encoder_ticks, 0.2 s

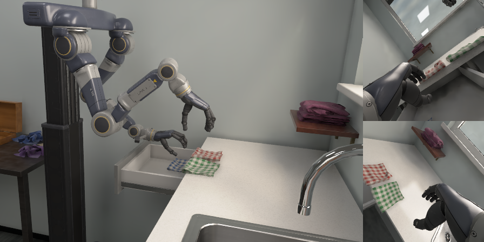R joints 6 32 -7 98 18 -95 -17, 536 -152 1127, 0 0 -100, 91 42 0, 65, tips 15 7 124, 21 87 126, 4 86 125, -12 87 122, -28 89 109. L joints 7 -29 -11 83 7 30 -12, 403 151 920, 73 1 -69, -69 1 -73, 46, tips 15 -16 125, 21 -77 125, 4 -78 125, -13 -78 121, -28 -79 109. Torso joints 772. Base. Camera 749 -1254 1442, -23 94 -25, 97 25 5
2114,2410,1971,3165,2252,971,1856,65,15,7,124,21,87,126,4,86,125,-12,87,122,-28,89,109,2127,1720,1919,2988,2132,2387,1913,46,15,-16,125,21,-77,125,4,-78,125,-13,-78,121,-28,-79,109,772,0,0,2048

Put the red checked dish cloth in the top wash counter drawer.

2114,2410,1972,3166,2252,971,1856,65,15,7,124,21,87,126,4,87,125,-12,87,122,-28,89,109,2162,1744,1874,2964,2146,2396,1887,47,15,-16,125,21,-77,125,4,-79,124,-13,-78,121,-28,-79,109,772,0,0,2048
